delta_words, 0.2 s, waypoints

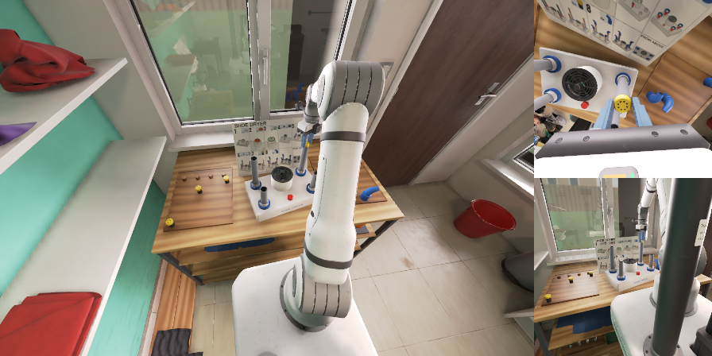R 185 519 672, 0 100 1, 78 0 63, 33. Base. Head -12 49. Camera 790, 0 75 66, 100 0 0

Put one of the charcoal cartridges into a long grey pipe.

R down 1 tipaway 0 open 11 B500500500
